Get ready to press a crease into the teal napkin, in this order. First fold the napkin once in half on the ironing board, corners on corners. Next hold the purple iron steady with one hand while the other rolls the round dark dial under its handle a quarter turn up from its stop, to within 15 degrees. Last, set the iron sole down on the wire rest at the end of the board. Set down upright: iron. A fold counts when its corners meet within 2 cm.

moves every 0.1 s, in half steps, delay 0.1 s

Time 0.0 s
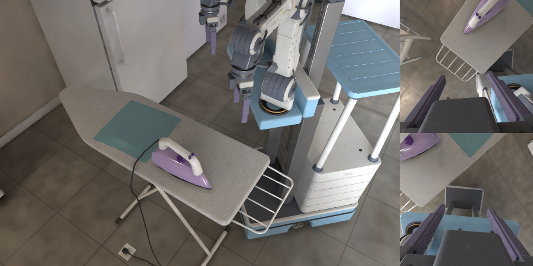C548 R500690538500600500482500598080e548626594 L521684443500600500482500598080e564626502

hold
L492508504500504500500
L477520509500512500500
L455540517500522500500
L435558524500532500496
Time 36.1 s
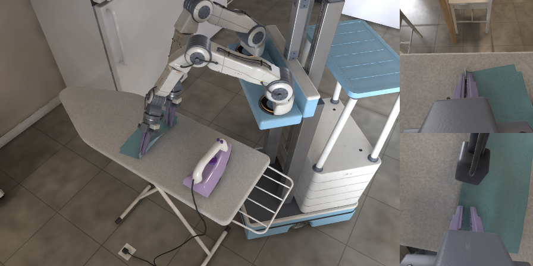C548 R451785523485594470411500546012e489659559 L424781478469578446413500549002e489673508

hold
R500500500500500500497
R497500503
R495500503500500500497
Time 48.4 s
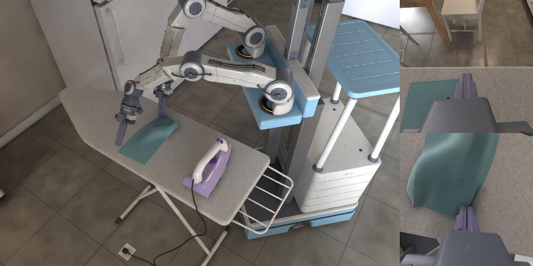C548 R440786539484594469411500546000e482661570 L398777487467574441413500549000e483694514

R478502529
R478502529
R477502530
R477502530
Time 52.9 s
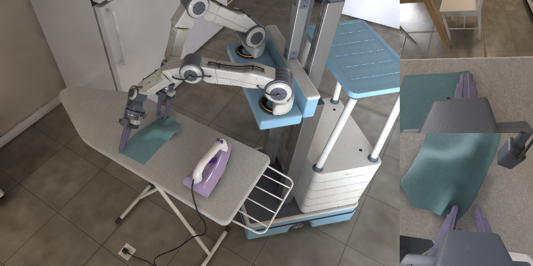C548 R442784537478594473412492546030e485659566 L400785489466574442413500550000e483698515

R504500477497500495500 L501504496
R502508486497500495500
R500512494
R498510499
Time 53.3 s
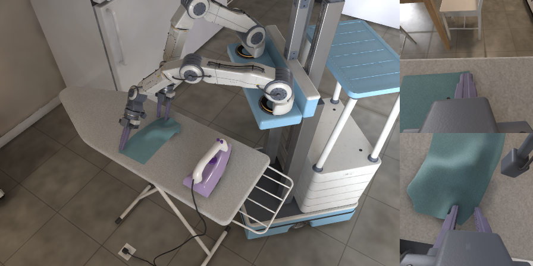C548 R442784533481594471412496546030e486659565 L400785489466574442413500550000e483698515

hold
hold
hold
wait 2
R500502500
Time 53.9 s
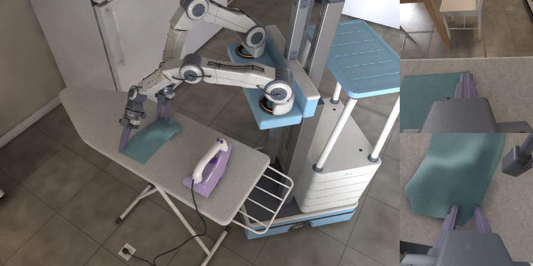C548 R442785533481594471412497546030e485660565 L400785489466574442413500550000e483698515

R503502497
R506502490
R509502484
R510502479
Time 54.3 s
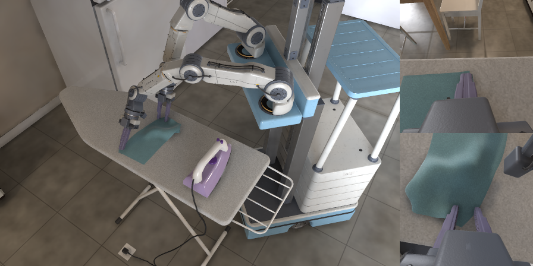C548 R443785532481594471411497546029e485660565 L400785489466574442413500550000e483698515

R510502479
R511502478
R511502478
R511502478
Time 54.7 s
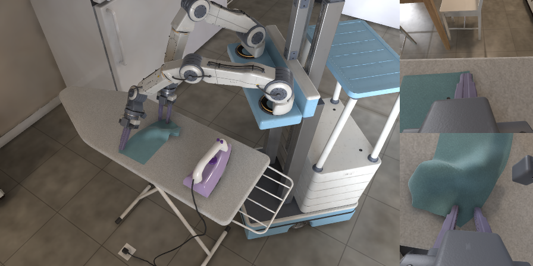C548 R444785529481594471412496547029e486660563 L400785489466574442413500550000e483698515

R508502481
hold
hold
hold
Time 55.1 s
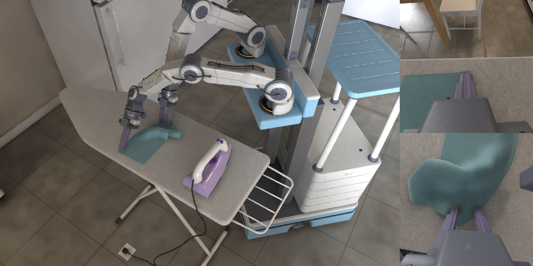C548 R446785527481594471412497546029e487660561 L400785489466574442413500550000e483698515

R499502502
R497502513
R492502528
R488502539
R484502541
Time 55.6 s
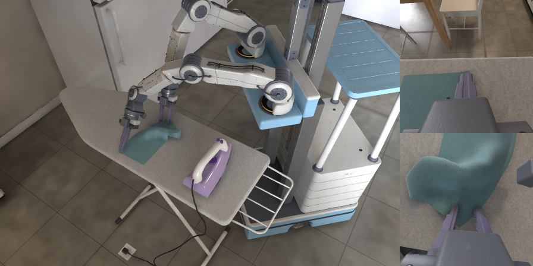C548 R445786529481594471412497546030e486660562 L400785488466574442413500550000e483698515

R480502539
R479502537
R476502537
R476502535
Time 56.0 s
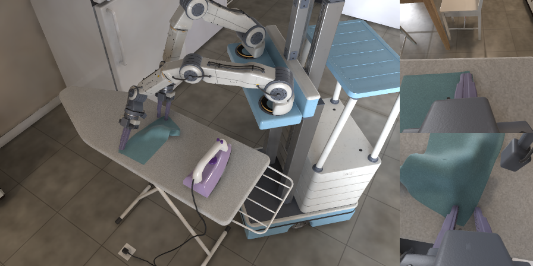C548 R442786536481594471412497546030e484660566 L400785488466574442413500550000e483698515

R476502532
R475502529
R475502526
R477502525
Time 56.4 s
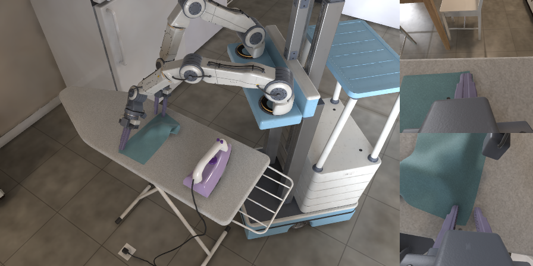C548 R438786541481594471411497546030e482661570 L400785488466574442413500550000e483698515

R480504520
R484504515
hold
hold
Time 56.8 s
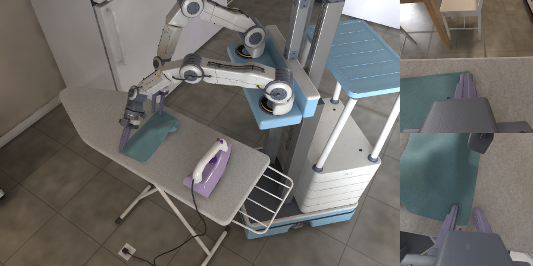C548 R434786544481594470412497546030e481662573 L400785488466574442413500550000e483698515

hold
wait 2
R499496502 L503496497
R500488500503500500507 L503490497500500497520
R508482499504500498500 L508484496
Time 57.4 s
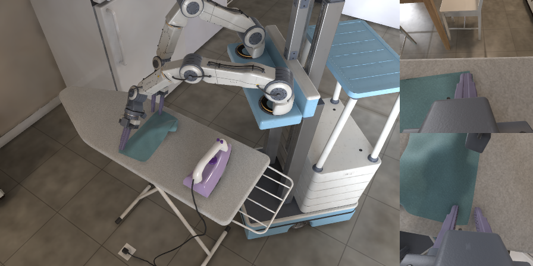C548 R434786545481594470412497547030e481662573 L401785488466574442413500550000e483698515

R518482497507500495508 L518484497501498498540
R525490495509500492500 L525490498500498500525
R528496495511500491500 L528496500
R526502494511498491500 L524502499
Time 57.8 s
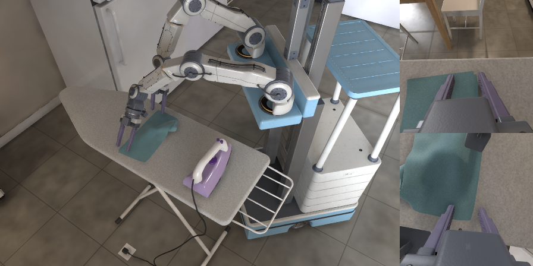C548 R436783544484595474412498547045e483659572 L403783488467574442413500549045e483693515

R522506495511500491500 L518506500
R514510496511500491500 L511510499
R507514498 L506512500
R503514500505500497500 L502512501
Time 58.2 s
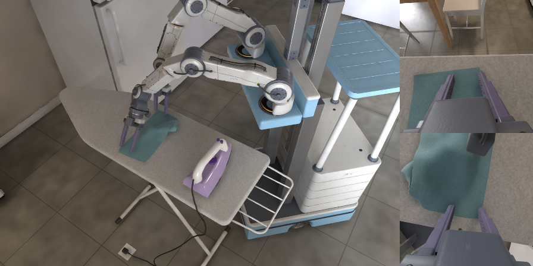C548 R440784543489597480411500546045e484659569 L407783488467574442413500549045e484690515

R502512501 L500510500
R500508500 L500506500
hold
hold
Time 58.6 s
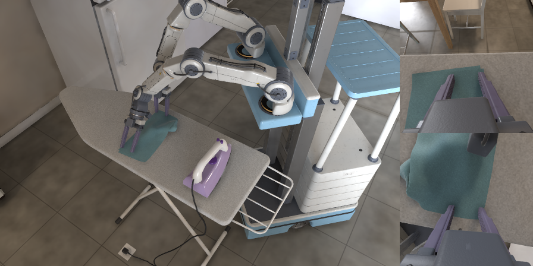C548 R441786543490598482411500546045e483661568 L407785488467574441413501549045e484691515

L500502500501500498500
hold
hold
hold
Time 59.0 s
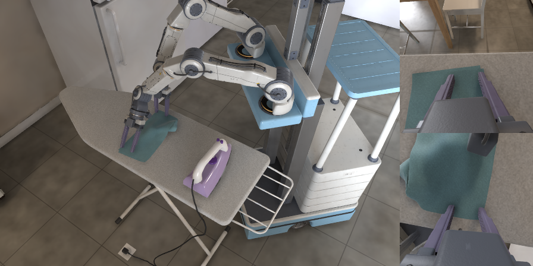C548 R441786543490598482411500546045e483661568 L407785488468575442413501549045e484691515

hold
R500502500 L500504500
R500506500 L500506500
R500508500
R500508500498500499490 L500506500500500500490
R500508500498500499490 L500506500500500500490
hold
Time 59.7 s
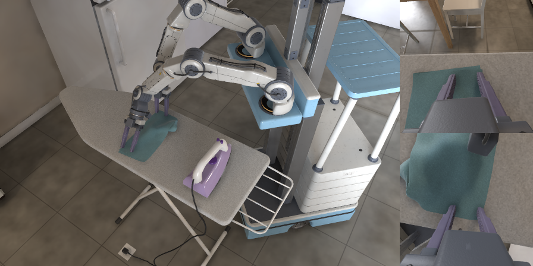C548 R441786543491598482411500546036e483661568 L406785488467574442413500549035e484692515

L503508500
R503506500501500498492 L503508500501500498492
hold
hold
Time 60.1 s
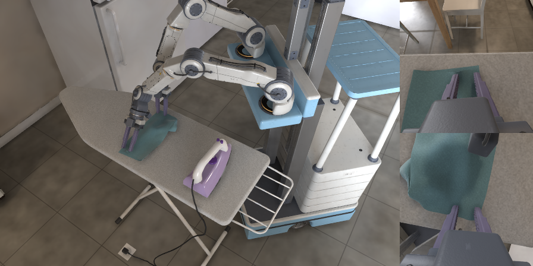C548 R441786543491598482411500546029e483661569 L406785488467574442413500549028e484692515

R499506502500500500500
R500506500500500500490 L503508500500500497492
R500506503500500500490
R502508501500500500494 L502506501501500498490
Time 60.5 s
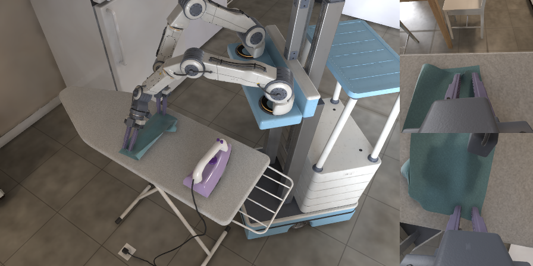C548 R441786543491598482411500546019e483661568 L407785488467574441413500549021e484692515

L502508501501500498490
R502506501500500500493 L503508500501500498491
R502508501501500498493
R502508501501500498495 L503508500500500500493
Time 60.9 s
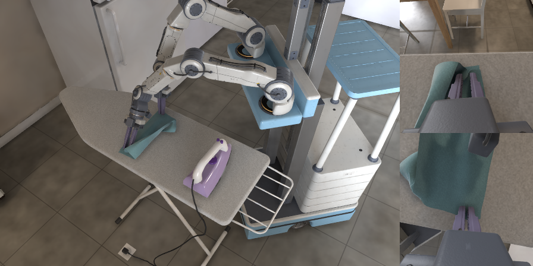C548 R441786543490598482411500546004e483661569 L407785488467574442413500549008e484692516

hold
hold
R504506501
hold
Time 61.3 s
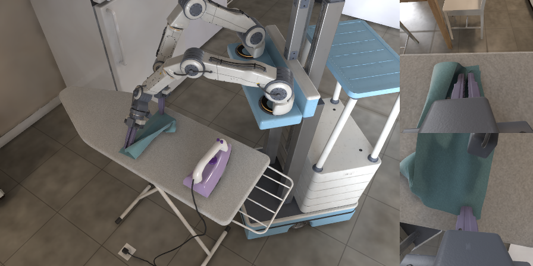C548 R441786543491598482411500546000e483661568 L407785488467574441413500549006e484692516

R504508501 L503508500501500498490
hold
hold
hold
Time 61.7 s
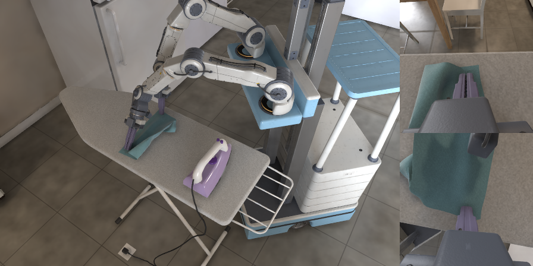C548 R441786543490598482411500546000e483661568 L407785488467574441413500549002e484692516

L503510500
hold
R503508503 L503508500
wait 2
R502496501498502499500
R504492501498502499535
R507484495498502499500
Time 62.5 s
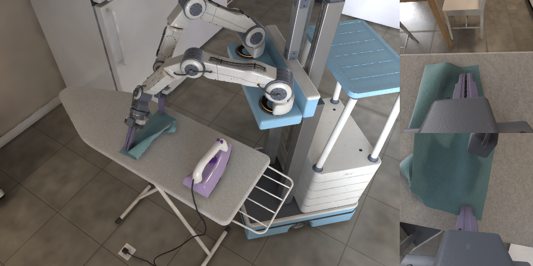C548 R441786544491598482411500546000e483661569 L407785488467574441413500549002e484692516

R511480491498500499540
R513482485500500500540
R514490483500500500536
R513498482
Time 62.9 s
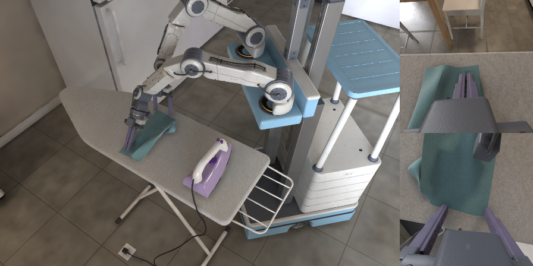C548 R443783542491598481411501547076e485659569 L407785488467574441413500549002e484692516

R510506485
R506512492
R504518495
R501518498
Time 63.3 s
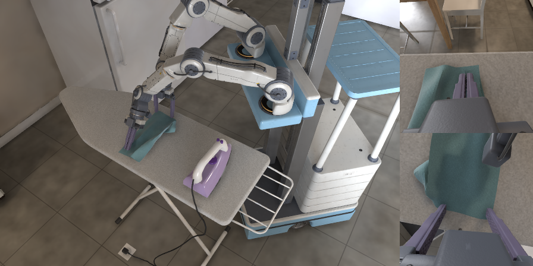C548 R444784540491598481412501547076e485659567 L407785488467574441413500549002e484692516

R500518500
R500512500
hold
R500506500
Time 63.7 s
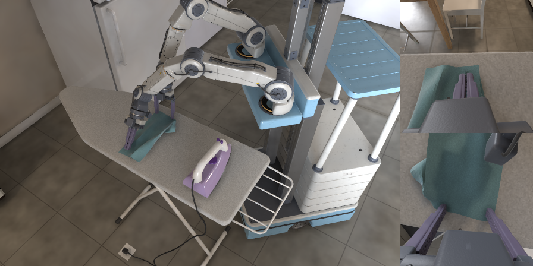C548 R444786540491598481411500547076e484660566 L407785488467574441413500549002e484692516

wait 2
R500496500
R500490500500502497500
R497486497500508497500
R495490493500516500500
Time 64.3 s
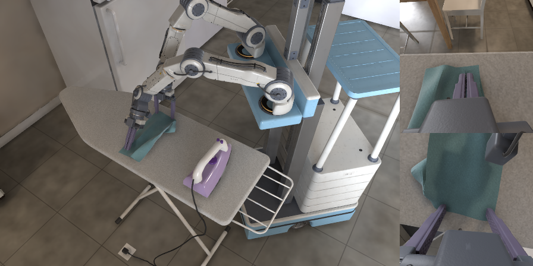C548 R445786540491598481412501547076e485660566 L407785488467574441413500549002e484692516

R493496489500520500500
R493502489500520500500
R495502493500514500500
R497502497500508500500
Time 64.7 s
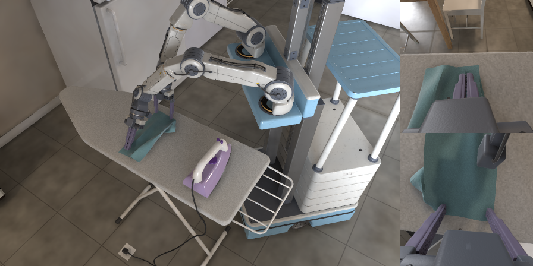C548 R444784538489598482417501555076e485659565 L407785488467574441413500549002e484692516

hold
hold
hold
R498504499
R498508499
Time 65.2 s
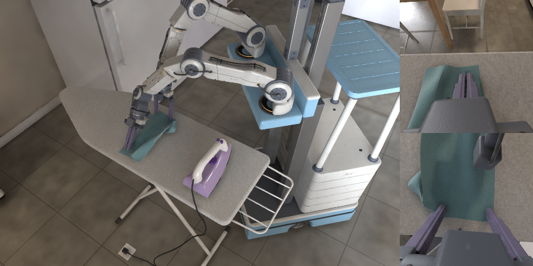C548 R443785538489598483419501558076e485660565 L407785488467574441413500549002e484692516

R497510497
R497510500
hold
hold
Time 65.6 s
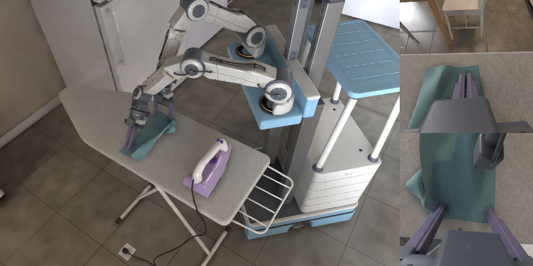C548 R443786538489598483419501558076e485661564 L407785488467574441413500549002e484692516

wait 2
R500504500500500500500
R500504500502500501500
R500506500
hold
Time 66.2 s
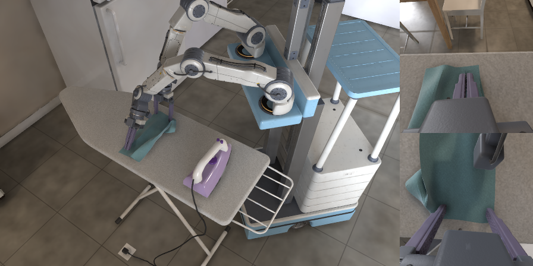C548 R443786538488598483419500558076e485661564 L407785488467574441413500549002e484692516

hold
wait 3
R500508500500500500490
R500506500500500500490
hold
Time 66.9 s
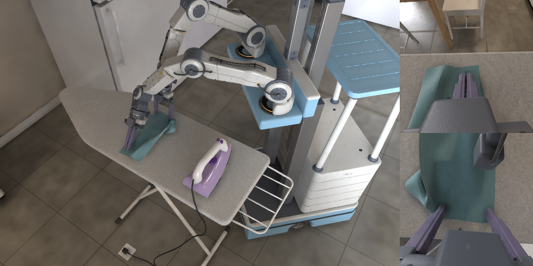C548 R443786538488598483419500558067e485661564 L407785488467574441413500549002e484692516

R500506500500500500503
R500508500500500500494
R500506500500500500490
hold
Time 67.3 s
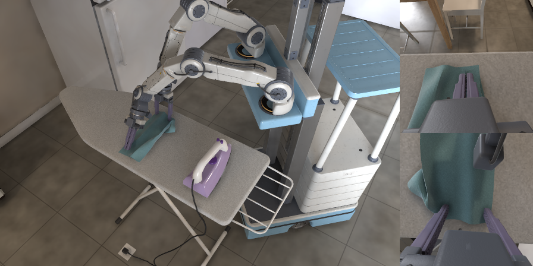C548 R443786538488598483419500558061e485661564 L407785488467574441413500549002e484692516

hold
R502508501500500500494
hold
hold
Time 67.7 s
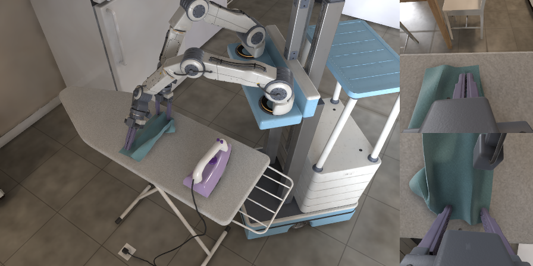C548 R443786538488598483419500558054e485661564 L407785488467574441413500549002e484692516

R502506501
R502506501501500498492
hold
hold
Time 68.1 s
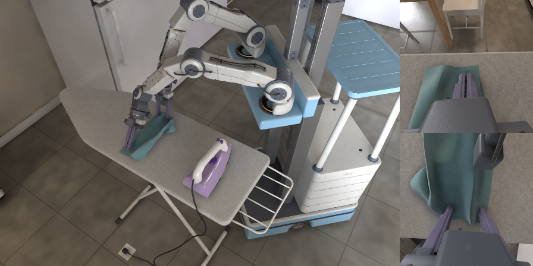C548 R443786538488598483419500558047e485661564 L407785488467574441413500549002e484692516

R502508501
R502508501500500500492
hold
hold
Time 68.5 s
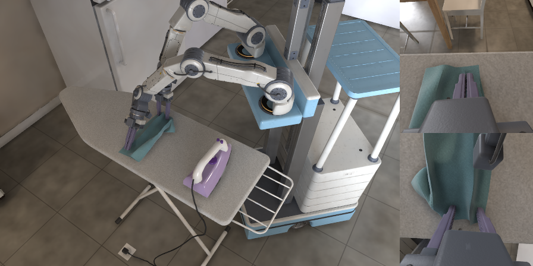C548 R443786538488598483419500558039e485661564 L407785488467574441413500549002e484692516

R502506501
R502506501500500500493
hold
R500508503
